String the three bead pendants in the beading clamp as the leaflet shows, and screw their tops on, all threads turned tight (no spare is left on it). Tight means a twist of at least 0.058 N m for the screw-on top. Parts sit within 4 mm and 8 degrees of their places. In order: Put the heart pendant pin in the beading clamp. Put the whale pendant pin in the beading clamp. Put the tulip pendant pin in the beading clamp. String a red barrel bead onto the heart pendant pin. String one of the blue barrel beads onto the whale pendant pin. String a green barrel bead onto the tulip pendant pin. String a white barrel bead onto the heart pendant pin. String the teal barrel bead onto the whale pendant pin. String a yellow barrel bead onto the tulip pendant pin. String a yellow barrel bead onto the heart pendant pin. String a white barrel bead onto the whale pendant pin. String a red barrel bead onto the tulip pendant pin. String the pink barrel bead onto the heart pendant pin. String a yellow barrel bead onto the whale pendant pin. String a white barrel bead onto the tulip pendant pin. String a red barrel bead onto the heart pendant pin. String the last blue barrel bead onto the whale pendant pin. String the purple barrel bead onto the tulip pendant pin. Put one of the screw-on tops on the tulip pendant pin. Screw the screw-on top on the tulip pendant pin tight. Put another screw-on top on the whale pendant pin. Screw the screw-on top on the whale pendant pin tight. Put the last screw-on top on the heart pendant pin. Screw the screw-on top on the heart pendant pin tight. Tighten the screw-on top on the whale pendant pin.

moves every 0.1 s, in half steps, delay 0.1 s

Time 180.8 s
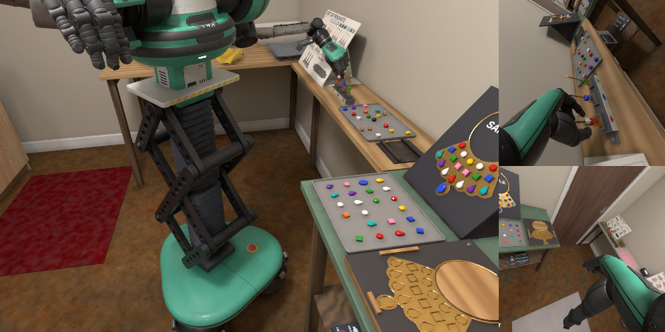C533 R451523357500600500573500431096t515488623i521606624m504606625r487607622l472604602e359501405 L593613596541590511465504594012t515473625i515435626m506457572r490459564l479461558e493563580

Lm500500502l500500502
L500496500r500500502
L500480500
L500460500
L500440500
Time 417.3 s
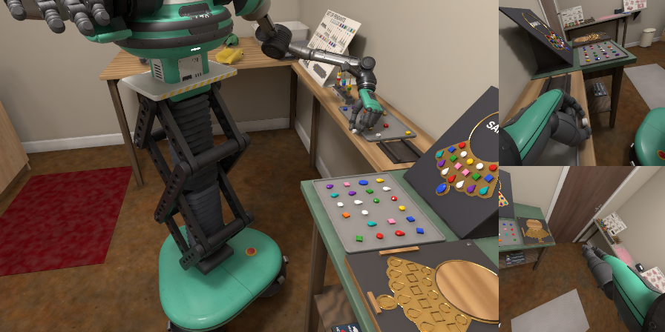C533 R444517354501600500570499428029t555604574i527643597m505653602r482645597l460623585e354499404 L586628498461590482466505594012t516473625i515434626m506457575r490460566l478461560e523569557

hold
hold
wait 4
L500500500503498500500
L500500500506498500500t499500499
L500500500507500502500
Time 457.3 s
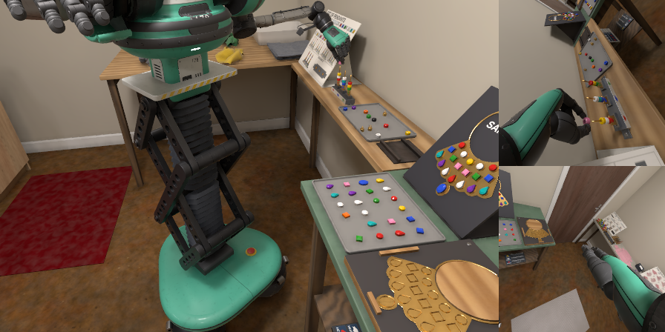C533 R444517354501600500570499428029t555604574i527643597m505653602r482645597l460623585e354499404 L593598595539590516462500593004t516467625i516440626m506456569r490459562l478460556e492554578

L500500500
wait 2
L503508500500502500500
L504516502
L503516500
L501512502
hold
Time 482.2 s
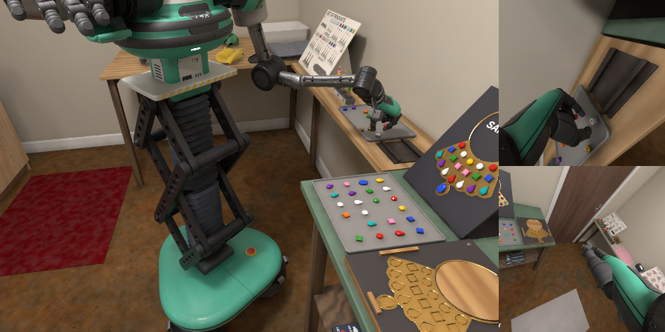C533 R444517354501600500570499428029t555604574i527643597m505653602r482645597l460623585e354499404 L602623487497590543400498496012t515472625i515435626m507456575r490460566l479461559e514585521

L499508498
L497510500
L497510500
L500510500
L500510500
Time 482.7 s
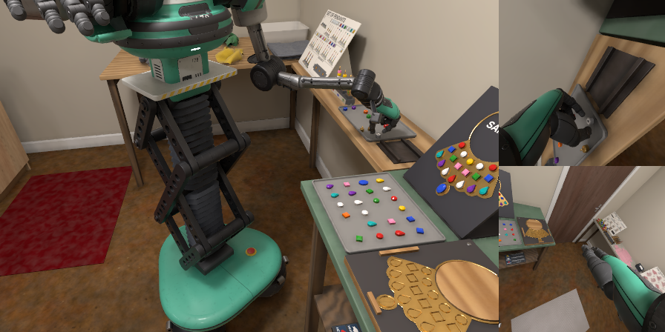C533 R444517354501600500570499428029t555604574i527643597m505653602r482645597l460623585e354499404 L601626487497591542400499496012t515472625i515435626m507456575r490460566l479461559e513585521

L500508500
L500508500
L500508500
L500508500
L500508500
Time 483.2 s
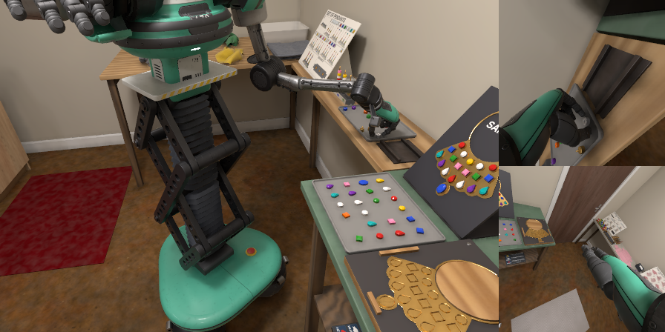C533 R444517354501600500570499428029t555604574i527643597m505653602r482645597l460623585e354499404 L601628487497591542400499496012t515472625i515435626m507456575r490460566l479461559e512586521

L500500500
hold
hold
hold
Li500499500
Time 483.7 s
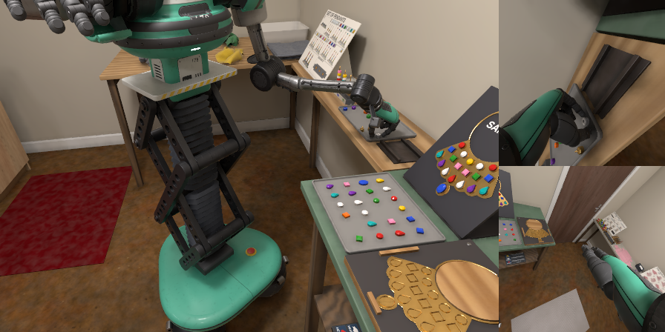C533 R444517354501600500570499428029t555604574i527643597m505653602r482645597l460623585e354499404 L601628487497591542400499496012t515472625i515435625m507456575r490460566l479461559e512586521

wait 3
Lt500499500i500501500
Lt500494500i501505500
hold
Lt500494500i501506500
L500502500t500495500i501506500
Lt500499500i500503500
Lt500496498i500505498m500500498r500499499l500500499
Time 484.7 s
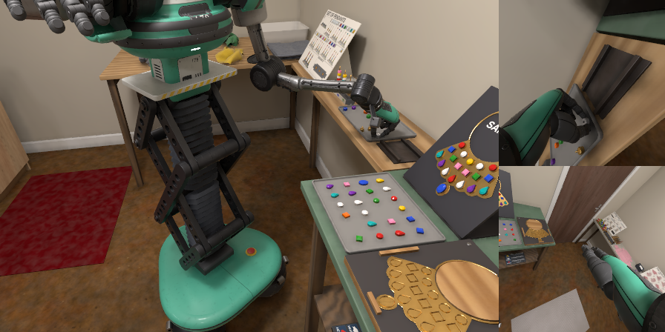C533 R444517354501600500570499428029t555604574i527643597m505653602r482645597l460623585e354499404 L602628487498591542400499496004t515467625i516439627m507456575r490460566l479461559e513586521

Lm500500497r500499498l500500498
Lt500493498i501507498r500500497
Lm500500497r500500497l500500498
hold
L500494500
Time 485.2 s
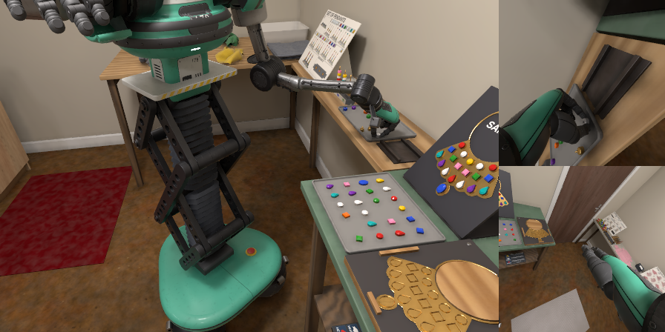C533 R444517354501600500570499428029t555604574i527643597m505653602r482645597l460623585e354499404 L601628487498591542400499496003t515466624i515439626m507456571r490460562l478461557e513586521

L500482500
L501472502
L501470502
L500478500
hold
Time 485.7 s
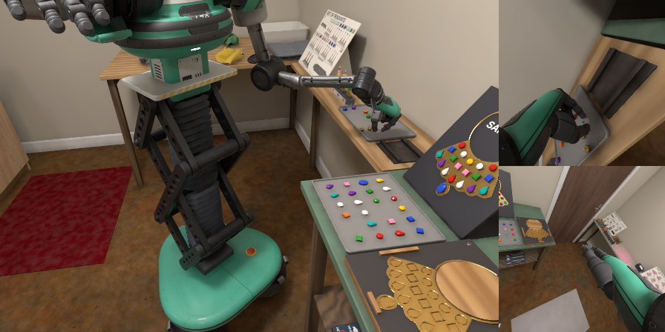C533 R444517354501600500570499428029t555604574i527643597m505653602r482645597l460623585e354499404 L601622487497591542400499496003t515466624i515440626m507456570r490460562l478461556e513585521

L500498500
hold
hold
L499494514500506500500
L498488534500514500500
L495482555500524500500
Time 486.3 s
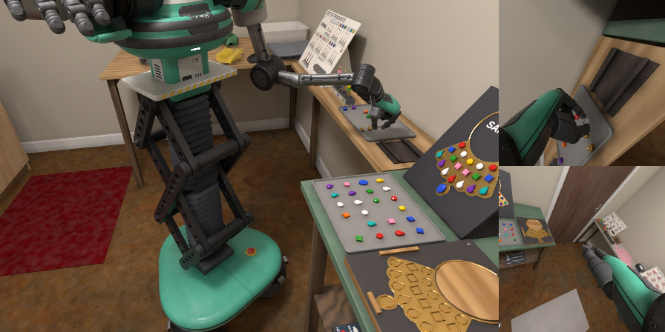C533 R444517354501600500570500428029t555604574i527643597m505653602r482645597l460623585e354499404 L601621490499591542400499501003t515466624i515440626m507456570r490460562l478461556e512585525

L494476572498532501500
L491470582498536501500
L493470583500536500500
L493470583500536500500
L493470583500536500500
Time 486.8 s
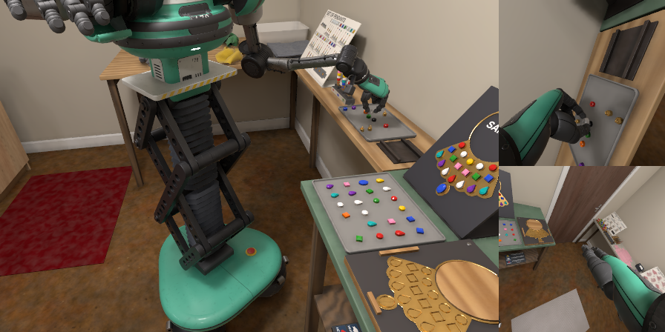C533 R444517354501600500570500428029t555604574i527643597m505653602r482645597l460623585e354499404 L600613511513591540406499533003t515466624i515440626m507456570r490460562l478461556e503579550

L494470582500536500500
L494472585500536500500
L494472585500536500500
L493472583498536501500
L493470583498536501500e470428560
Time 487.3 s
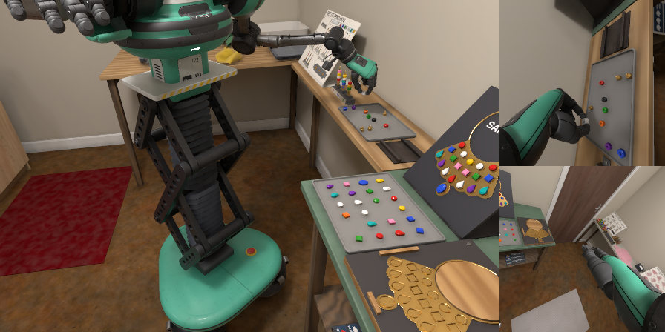C533 R444517354501600500570500428029t555604574i527643597m505653602r482645597l460623585e354499404 L598606534526591533423499563003t515466624i515440626m507456570r490460562l478461556e493562572

L496470583500536500500e469452535
L496472583500534500500e469480511
L494472582500532500500e477498498
L496478578500534500500e492512491
L495486571498536501500e505516490
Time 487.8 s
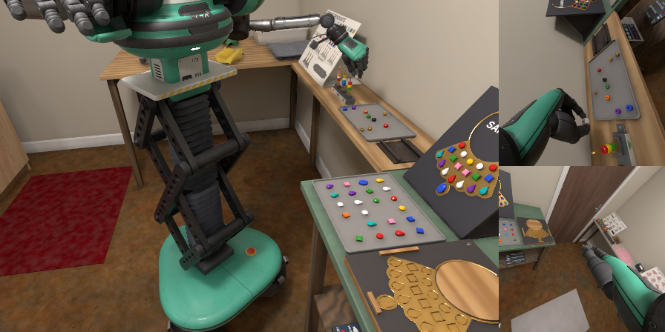C533 R444517354501600500570500428029t555604574i527643597m505653602r482645597l460623585e354499404 L597598555536591523447499585003t515466624i515440626m507456570r490460562l478461556e487556576

L497494558498530501500e510506496
L498504544500520500500
L498508528500512500500
L498506513
L500502506
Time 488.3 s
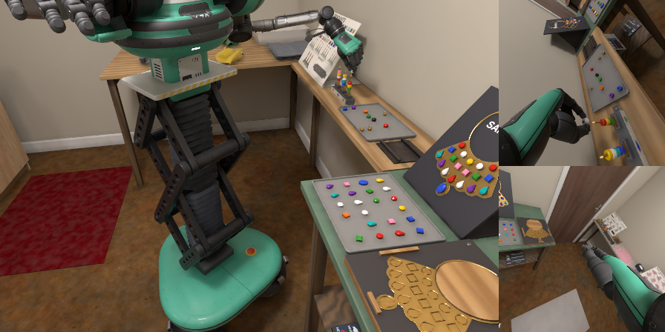C533 R444517354501600500570499428029t555604574i527643597m505653602r482645597l460623585e354499404 L597598566539591515463500593003t515466624i515440626m507456570r490460562l478461556e489557576

L501500502503500500500
L500500500
hold
hold
Lt501494499m500500499l501499499
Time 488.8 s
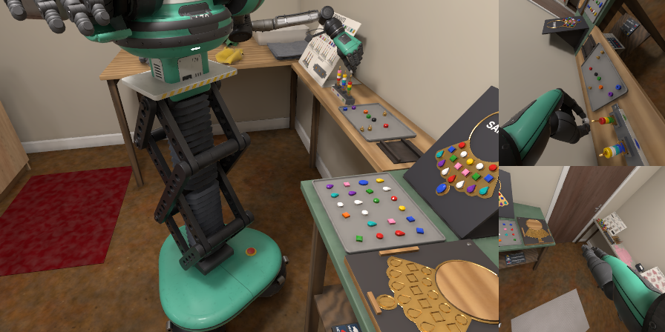C533 R444517354501600500570499428029t555604574i527643597m505653602r482645597l460623585e354499404 L597598566539591516463499593003t515466624i515440626m507456570r490460562l478461556e489557576

hold
hold
hold
L498508501
L497514500499500498500
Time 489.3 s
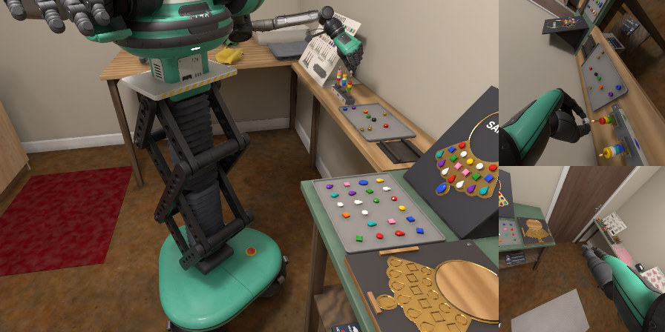C533 R444517354501600500570499428029t555604574i527643597m505653602r482645597l460623585e354499404 L596599566539591516463499593003t515466625i515440626m507456569r491459562l479460556e489557576

L497516500
L499512498
L500508500
hold
hold
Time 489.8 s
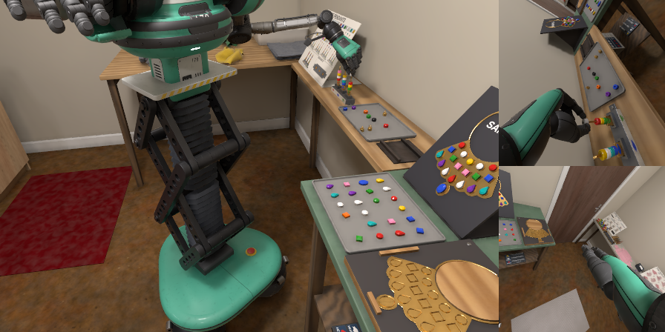C533 R444517354501600500570499428029t555604574i527643597m505653602r482645597l460623585e354499404 L596602566540590516463500593003t515466625i516440626m507456569r491459562l479460556e488558575

hold
hold
L500514500
L500530500
L497530500
L499522498t501496499i501504499
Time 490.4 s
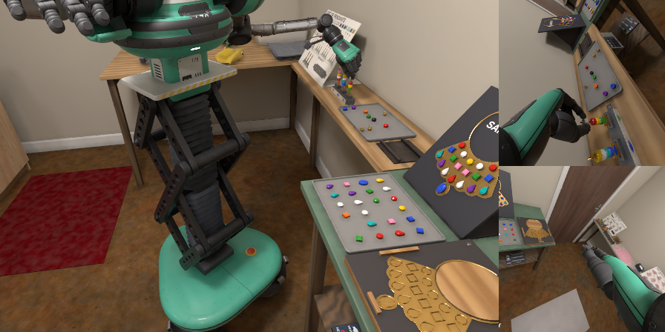C533 R444517354501600500570500428029t555604574i527643597m505653602r482645597l460623585e354499404 L596606566540590516463500593003t515466625i516440626m507456569r491459562l479460556e488560574

L500512500t500499500i500501500
L500502500t500501500i500499500
Lt500501500i500499500
Lt500502500i500498500
Lt500503500i499497500
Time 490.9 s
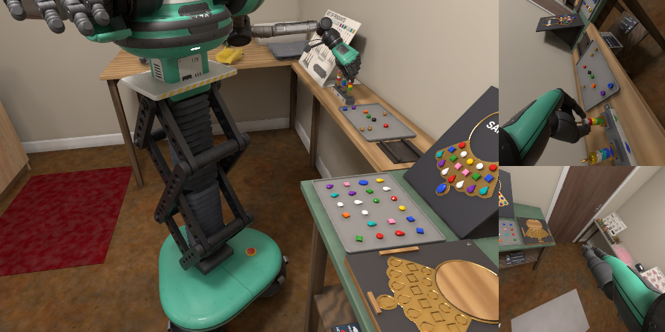C533 R444517354501600500570499428029t555604574i527643597m505653602r482645597l460623585e354499404 L596608566540590516463500593005t515467625i516439626m507456569r491459562l479460556e488560573

Lt500506500i499495500m500500501r500500501l500500501
Lt500505499m500500502r500500502l500500502
Lt500503499i500497499m500501503
Li500499499m499501503r500500502l500500502
L500496500t500499500m499500502r500500502
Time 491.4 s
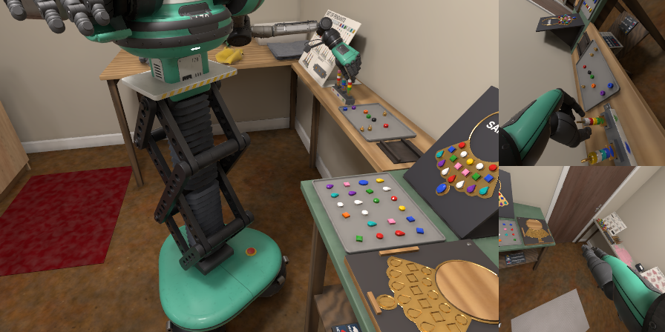C533 R444517354501600500570499428029t555604574i527643597m505653602r482645597l460623585e354499404 L596608566540590516463500593012t515473624i515434625m507457572r491460564l479460558e488560573

L500480500m499500502l500501501
L502460499m500500501l500501501
L505448488
L508450469
L515474442
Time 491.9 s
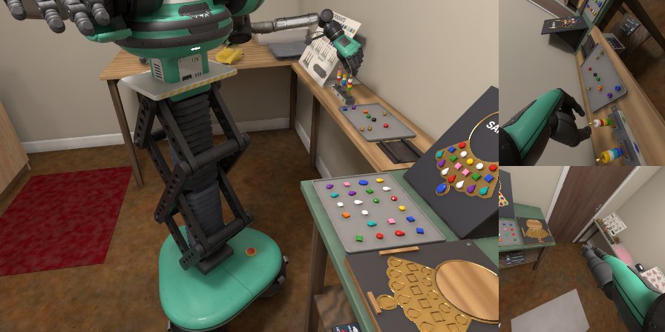C533 R444517354501600500570499428029t555604574i527643597m505653602r482645597l460623585e354499404 L597598563540590516463500593012t515472624i515434625m506456574r491460565l479461559e489558575

L523504419
L528522407
L526530405
L527530403e540512491
L525532404500500500500e545514488
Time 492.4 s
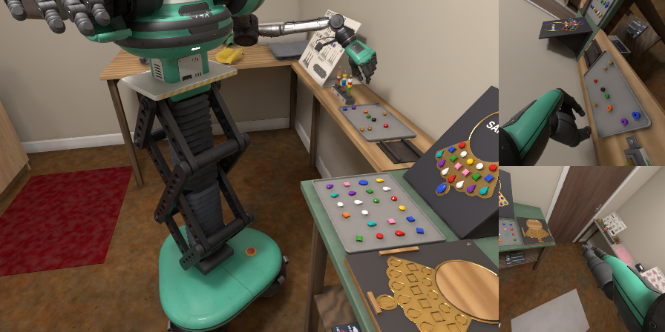C533 R444517354501600500570500428029t555604574i527643597m505653602r482645597l460623585e354499404 L604603539539591516462500593011t515472624i515434625m506456574r491460565l479461559e497561573

L525532404
L528532404
L526534405
L523534408
L521540423
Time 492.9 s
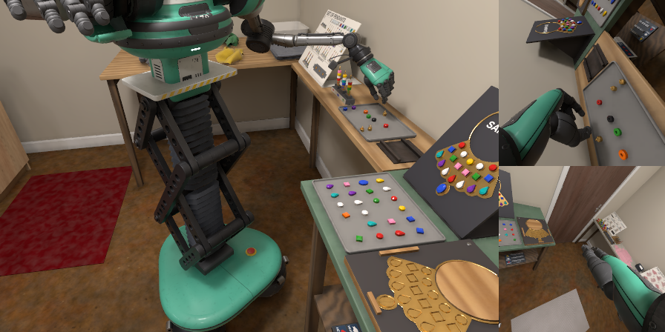C533 R444517354501600500570499428029t555604574i527643597m505653602r482645597l460623585e354499404 L611612513539591517462499593011t515472624i515434625m506456574r491460565l479461559e511567566

L515546444
L508544469
L502534487
L500520497
hold
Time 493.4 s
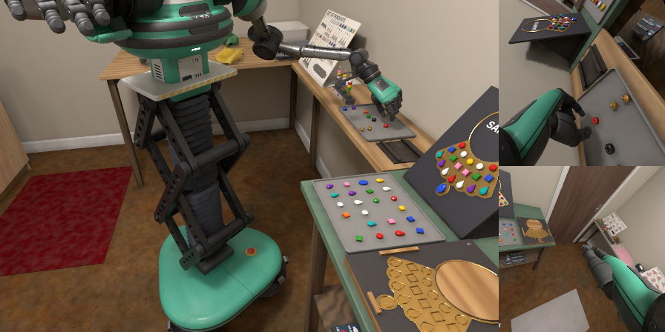C533 R444517354501600500570499428029t555604574i527643597m505653602r482645597l460623585e354499404 L614622505539591517462499593011t515472624i515434625m506456574r491460565l479461559e515570560

L498502501
hold
L500500500
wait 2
L500502500
L500506500
L500510500
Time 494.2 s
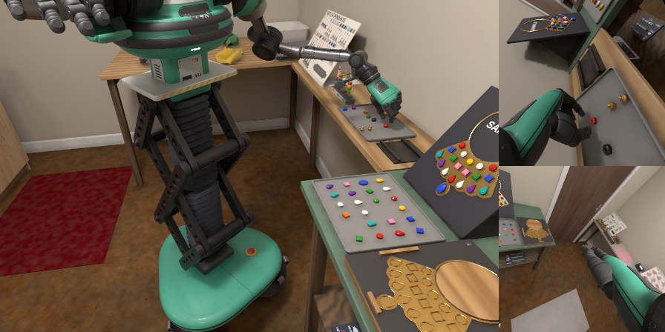C533 R444517354501600500570499428029t555604574i527643597m505653602r482645597l460623585e354499404 L613623505539591517462499593011t515472624i515434625m506456574r491460565l479461559e514570560

L500510500
L500510500
L500512500
L500512500
L500510500
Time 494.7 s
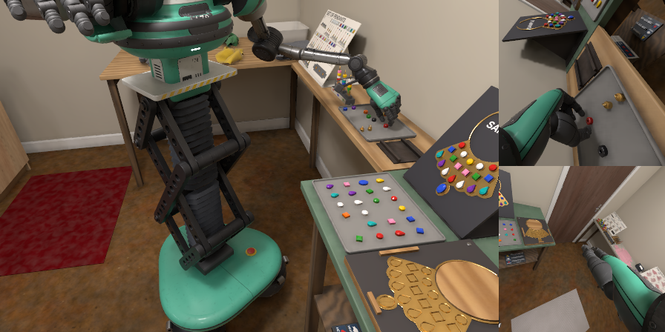C533 R444517354501600500570499428029t555604574i527643597m505653602r482645597l460623585e354499404 L614626505539591517462499593011t515472624i515434625m506456574r491460565l479461559e514571559

L500508500
L500508500
L500508500
L500508500
L500500500
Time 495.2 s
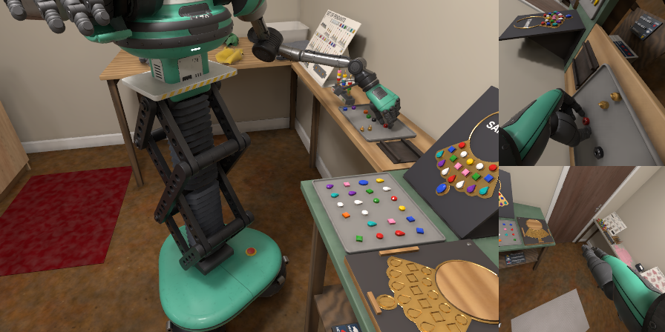C533 R444517354501600500570499428029t555604574i527643597m505653602r482645597l460623585e354499404 L614628505539590516462500593011t515472624i515434625m506456574r491460565l479461559e514571559

hold
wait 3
Lt500501500i500500501
hold
hold
L503502500501500502500t500499500i500502500
